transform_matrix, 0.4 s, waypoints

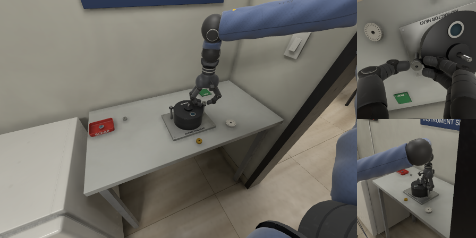R 713 -304 102, -1 -1 -100, 19 98 -1, 27, tips 0 -25 159, 15 24 160, -15 24 160. Base. Head -13 43. Camera 137 -26 569, 71 -17 -68, -23 -97 0
matrix: -0.983 0.185 -0.008 0.713 0.185 0.983 -0.005 -0.304 0.007 -0.007 -1.000 0.102; gripper: 0.027; thumb: 0.000 -0.025 0.159; index: 0.015 0.024 0.160; middle: -0.015 0.024 0.160
base: 0.000 0.000 0.000
head: -0.235 0.742

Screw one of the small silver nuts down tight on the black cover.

matrix: -0.834 -0.552 -0.006 0.714 -0.552 0.834 -0.008 -0.304 0.009 -0.004 -1.000 0.102; middle: -0.015 0.024 0.159
